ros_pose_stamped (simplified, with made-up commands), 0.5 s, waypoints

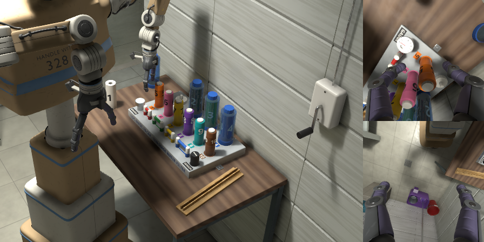R 367 -180 505, 0 0 -100, 0 100 0, 126, tips 0 -74 146, 0 74 147. L -20 513 149, 0 1 -100, -39 92 1, 70, tips 0 45 146, 0 -42 146. Base. Camera 1197 -938 1410, -46 64 -61, 80 61 4
right_pose: {position: {x: 0.3672, y: -0.1804, z: 0.5051}, orientation: {x: 0.000, y: -1.000, z: 0.001, w: 0.001}}
right_gripper: {position: 0.1261}
right_thumb: {thumb_x: 0.0000, thumb_y: -0.0744, thumb_z: 0.1461}
right_index: {index_x: 0.0000, index_y: 0.0736, index_z: 0.1467}
left_pose: {position: {x: -0.0199, y: 0.5132, z: 0.1492}, orientation: {x: 0.198, y: -0.980, z: -0.003, w: 0.001}}
left_gripper: {position: 0.0704}
left_thumb: {thumb_x: 0.0000, thumb_y: 0.0448, thumb_z: 0.1456}
left_index: {index_x: 0.0000, index_y: -0.0423, index_z: 0.1463}
base: {forward: 0.0000, left: 0.0000, turn_left: 0.000}

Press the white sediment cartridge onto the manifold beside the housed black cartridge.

right_pose: {position: {x: 0.3670, y: -0.1803, z: 0.5050}, orientation: {x: 0.000, y: -1.000, z: 0.001, w: 0.001}}
left_pose: {position: {x: -0.1710, y: 0.4284, z: 0.1540}, orientation: {x: 0.199, y: -0.980, z: -0.003, w: 0.001}}
left_gripper: {position: 0.0703}
left_thumb: {thumb_x: 0.0000, thumb_y: 0.0433, thumb_z: 0.1461}
left_index: {index_x: 0.0000, index_y: -0.0439, index_z: 0.1462}
base: {forward: -0.0001, left: 0.0001, turn_left: 0.000}
